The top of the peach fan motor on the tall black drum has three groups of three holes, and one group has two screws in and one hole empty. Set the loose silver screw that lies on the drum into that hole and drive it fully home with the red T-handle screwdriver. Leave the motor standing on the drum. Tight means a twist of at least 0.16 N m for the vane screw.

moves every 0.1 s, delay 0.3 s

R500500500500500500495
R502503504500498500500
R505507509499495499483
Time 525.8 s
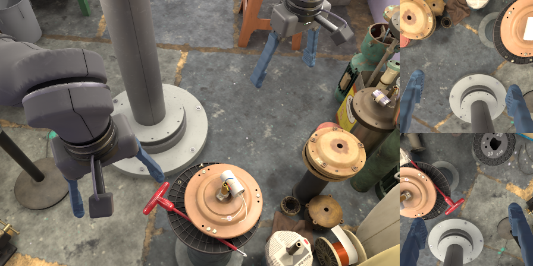C556 R467626304500600500411500455124e395568346 L546629376500600500411500455124e556575459

R510514519499490498500
R514521529498485498478
R518527536498480497500
R520531541497478497488
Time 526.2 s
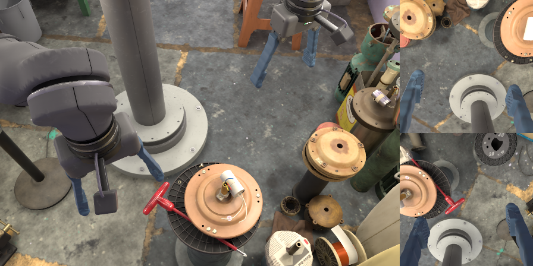C556 R468628307501600499413500451107e395570347 L546629376500600500411500455124e556575459

R521532542497477497500
R521532542497477497488
R522531542497477497500
R522531542498477496489
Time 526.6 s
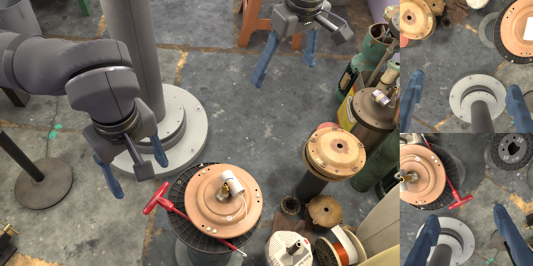C556 R474636318504600497425501434083e394575350 L546629376500600500411500455124e556575459

R521531543498477496500
R521532543497477496488
R521531543497477496500
R521532543497477497488
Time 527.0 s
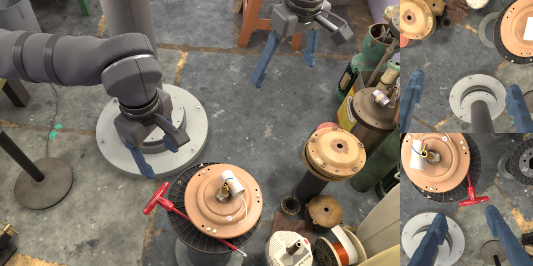C556 R482648334509600496448501415060e395584357 L546629376500600500411500455124e556575459

R521531542497477497500
R522531543497477497489
R521532539497478496500
R521534535497479496494
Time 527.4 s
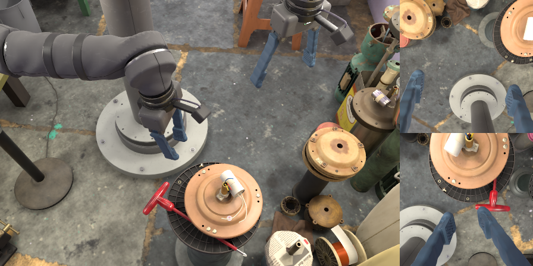C556 R489659348514599495473499404035e398591363 L546629376500600500411500455124e556575459

R519538523498481497500
R518542509498483497497
R517544497498487498500
R515543492498490498500
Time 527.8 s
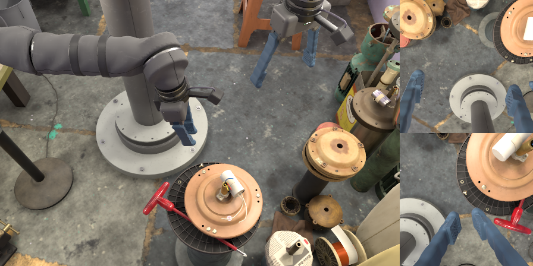C556 R496671360518598496498497400018e402596369 L546629376500600500411500455124e556575459

R512540492499494498500
R510537493
R507531495
R505523497
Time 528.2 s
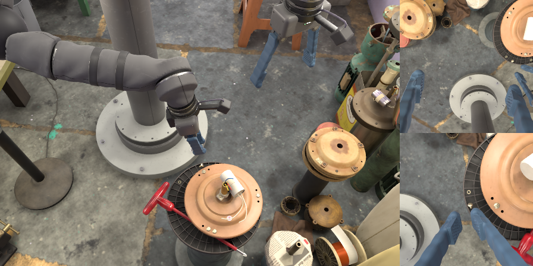C556 R501685359520598498511495401015e409598372 L546629376500600500411500455124e556575459

R503514499
R501507499
R501503500
hold
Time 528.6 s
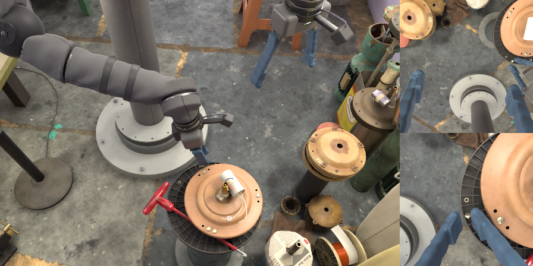C556 R503694358521598498512495401015e414599375 L546629376500600500411500455124e556575459

hold
hold
R500504500
R501508499
R502513499
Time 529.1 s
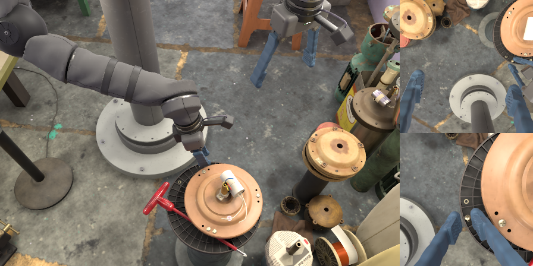C556 R504695358522598498512495401015e414599375 L546629376500600500411500455124e556575459

R503515499
R503514500
R502512500
R501508499
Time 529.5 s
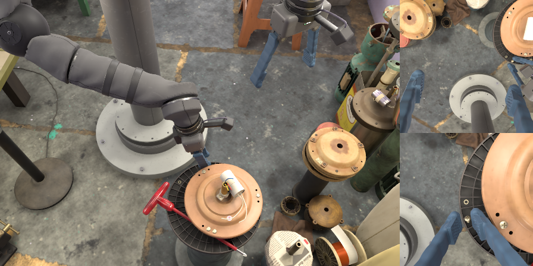C556 R504698357521598498512495401015e416600376 L546629376500600500411500455124e556575459

R501506499
R501503500
hold
hold
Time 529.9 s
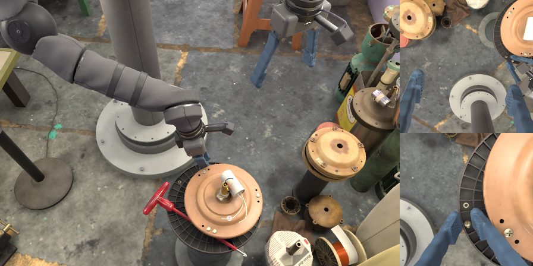C556 R505702357521598498512495401015e419600377 L546629376500600500411500455124e556575459

hold
R500501500500500501500
hold
hold
hold
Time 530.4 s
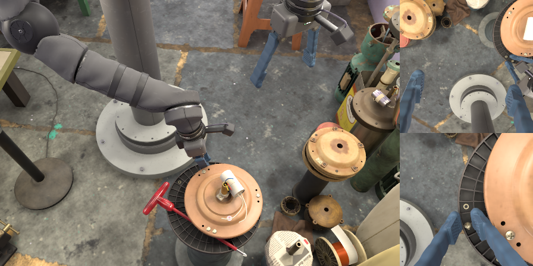C556 R505702357522598498512495401015e419600378 L546629376500600500411500455124e556575459

hold
R500501500500500500493
hold
hold
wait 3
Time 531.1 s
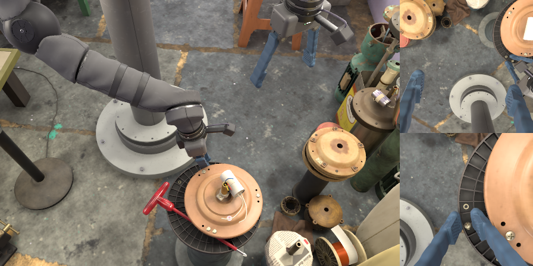C556 R505702357521598497512495401014e420600378 L546629376500600500411500455124e556575459

hold
R500501499500500500497
hold
hold
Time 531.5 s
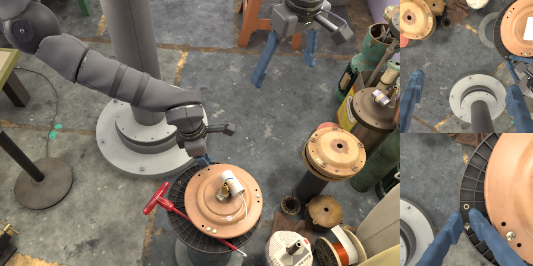C556 R505702357521598498512495401010e420600378 L546629376500600500411500455124e556575459

R500498499
R500495500
R499487500
R499479502500500499500
R499470502500500498500
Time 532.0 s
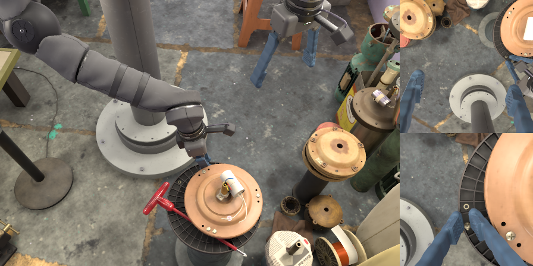C556 R505702357520598498512495401009e419600378 L546629376500600500411500455124e556575459

R498465502500501496500
R494466495500503491500
R488470485500505486500
R479477468499506481500
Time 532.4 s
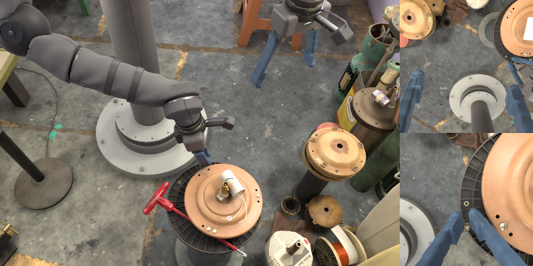C556 R505693358523597497511494401009e413599375 L546629376500600500411500455124e556575459

R473483456499507478500
R469487446499508477500
R470489442499508476500
R480490443499508476500
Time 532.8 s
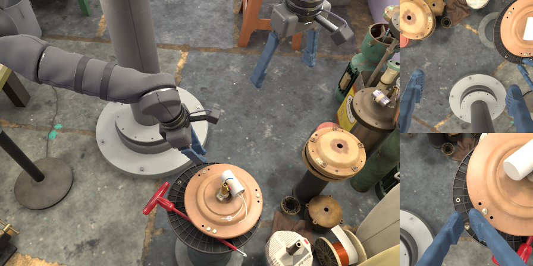C556 R499684350540592494504492400009e396598372 L546629376500600500411500455124e556575459

R493493445499508476500
R510495448499508477500
R522497450498508478500e524509505
R528498452498508480500e541524522
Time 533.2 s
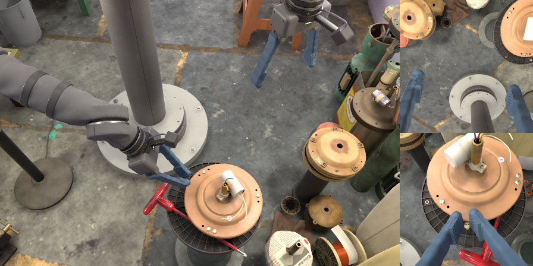C556 R492681331562578490493492401009e383593369 L546629377500600500411500455124e556575459

R530501456498508480500
R525506466499507483500
R518512480499506486500
R511513491499504491500
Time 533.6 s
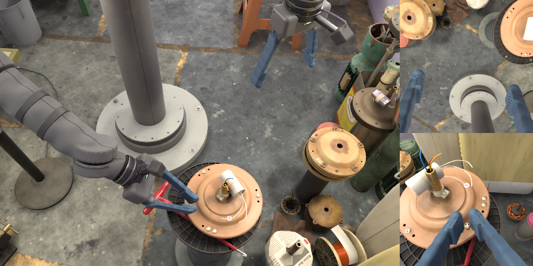C556 R500680314578560483483494402009e395598373 L546629376500600500411500455124e556575459

R506512498
R504508501
R502505502500501499500
hold
